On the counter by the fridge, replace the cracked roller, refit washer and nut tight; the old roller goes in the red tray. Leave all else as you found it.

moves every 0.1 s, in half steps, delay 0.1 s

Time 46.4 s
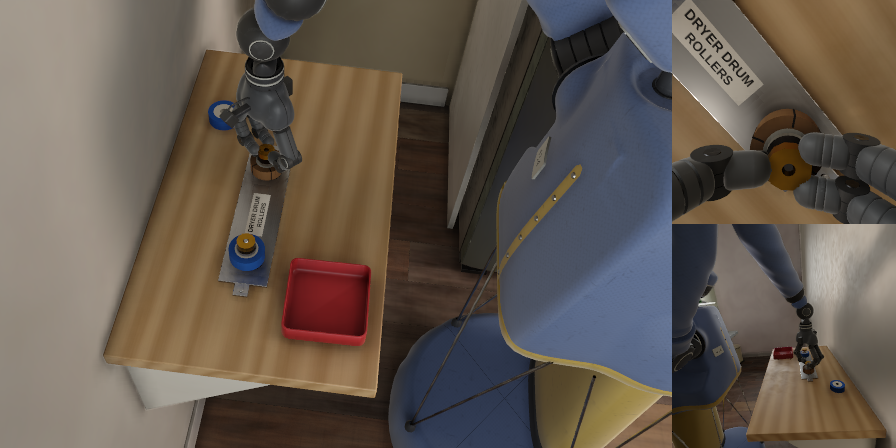C554 R484726452500600500429500571015t500481657i515519659m485518659e538585533

R502492500500426500500
R500490498500466500500
R500488498
hold
hold
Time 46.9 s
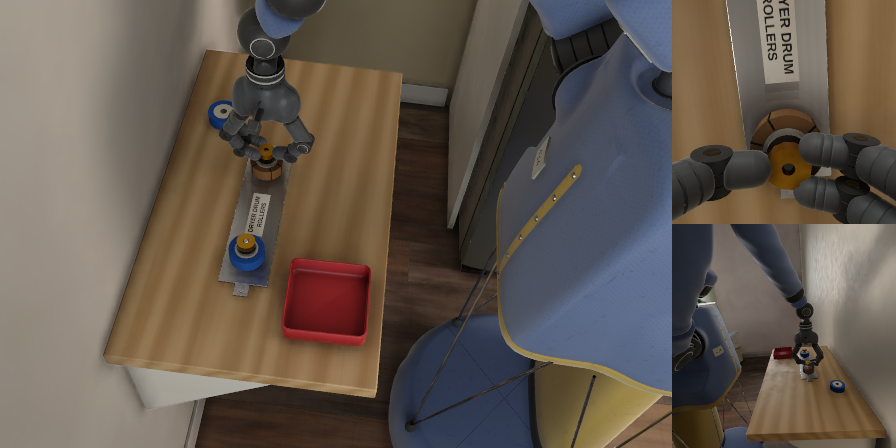C554 R484726453500600500403500526015t500481658i515519659m485518659e540582531

R500490498t500512493i500488494m500490495
R500492498500502500500t500504498i500496498m500497498
R500494498t500499500i500501500m500501500
R502496498500504500500t500498500i500502500m500502500
R502498498t500497500i500503500m500503500
R502500498500510500500t500496499i500504499m500504499
R501500496500542500500t500493500i500507500m500508500e476538529
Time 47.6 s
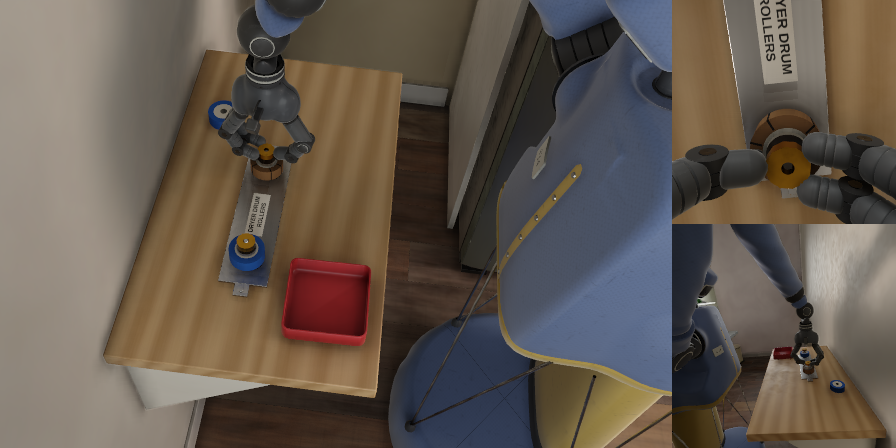C554 R484726453500600500404500528021t500477659i515521660m485520660e539582531

R501500496502578500500t500495500i500507500m500506500
R500500498500596500500i500504500
R501498496500600500500i500501500
R503498496500600500500i500499500
R501498496502600500500e488520511
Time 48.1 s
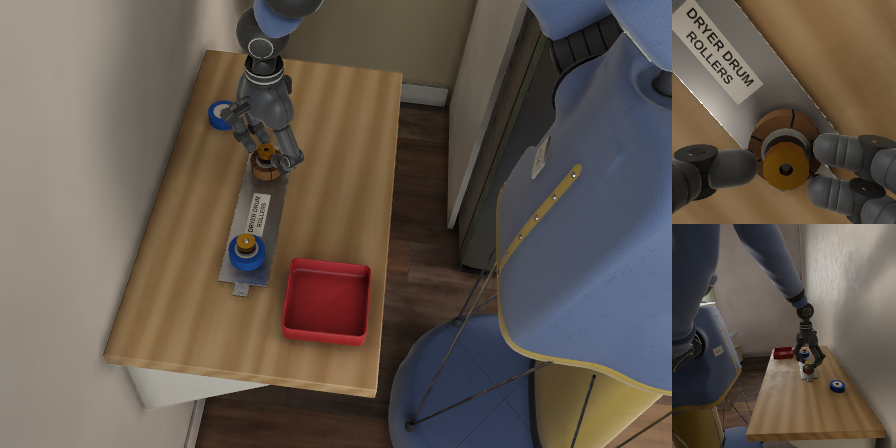C554 R484726453500600500442500581034t500471658i515528660m485527660e535590538

R498496498502600500500
R499496496500600500500e490518511
R500498498500600500500
R500498500500600500500
R500498498500592500500t500504500i500496500m500496500e490520513
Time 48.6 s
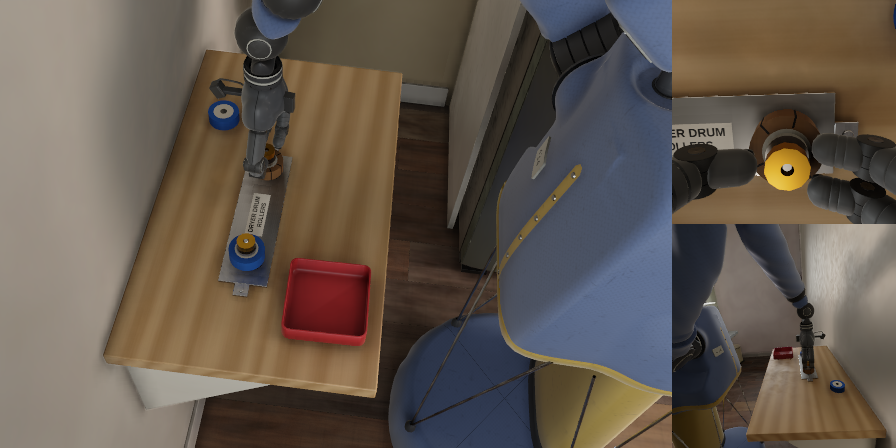C554 R483726452500600500530500595033t500471658i515527660m485527660e532595541

R502498498500558500500t500512500i500488500m500489500
R503496496502522500500m500489500
R502498498502506500500t500499500i500500499m500501500
R502498498500496500500t500503496i500499497m500499497
R502498498500460500500t500512491i500491493m500491494
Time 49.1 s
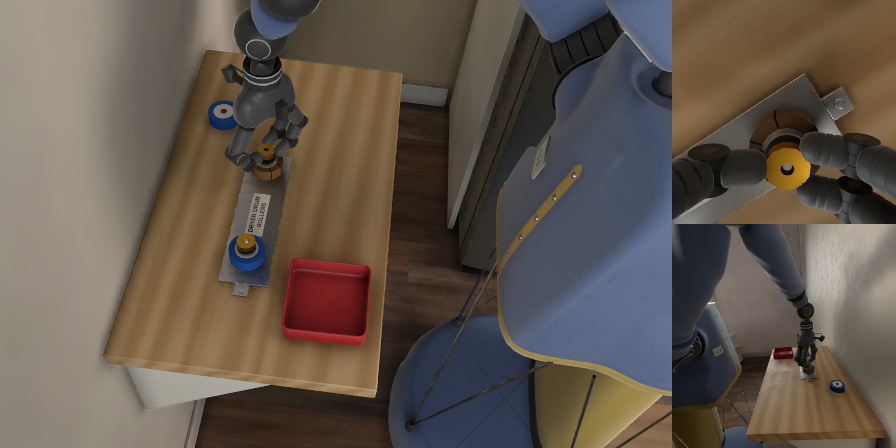C554 R483726452500600500569500572019t500478659i515520661m485520660e531597542

R502498498500422500500t500521486i500483490m500483490e507488493
R504496497500404500500i500485492m500484492
R504494497500402500500t500521489i500482493m500483493e509484493
R504496499500402500500t500520490m500483493
R502496498500402500500e509484491
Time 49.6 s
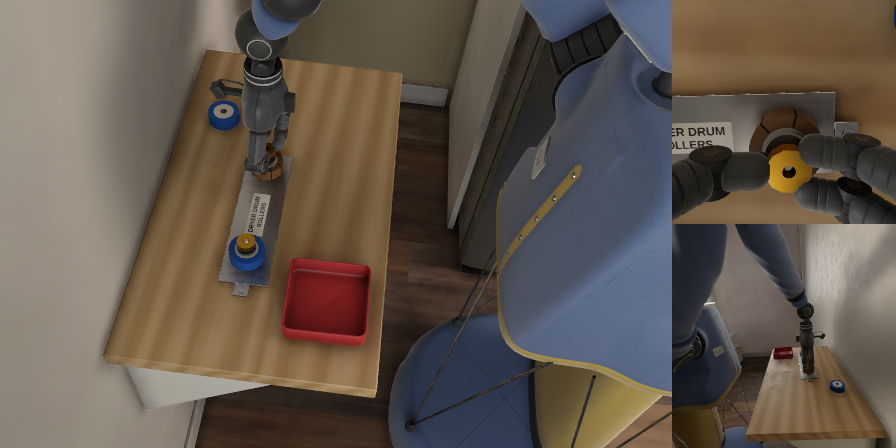C554 R484726452500600500512500599015t500481655i515518657m485518657e533594540

R504498501500402500500i500482490m500483491
R504498499500402500500e511484491
R502498500500402500500
R502496500500402500500e509484491
R502496500500404500500
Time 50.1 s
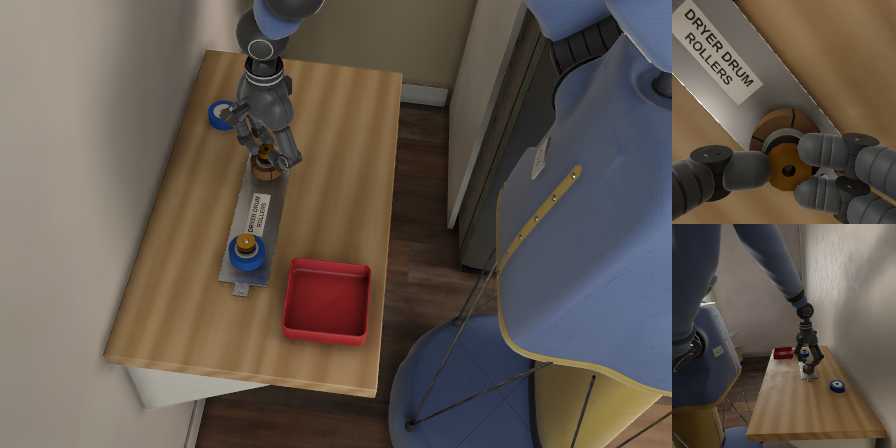C554 R484726452500600500429500570014t500481656i515518659m485518658e535589536

R502494498500424500500t500519490i500483491m500484492e509486493
R502492498500462500500
R502490498500490500500
hold
hold
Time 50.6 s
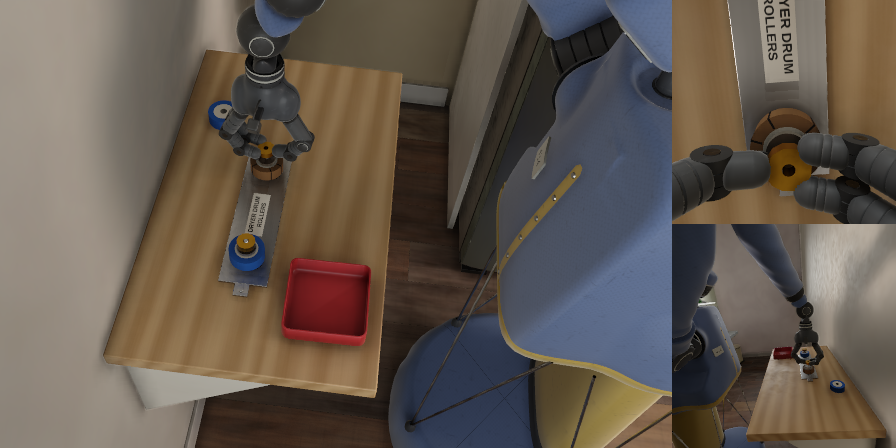C554 R484725453500600500403500525015t500481657i515518659m485518658e538586534

hold
R502486498
R504472499500502500500
R520466503500508500500
R541468508500516500500t500518490m500485492
R564482517500526500500e537492537
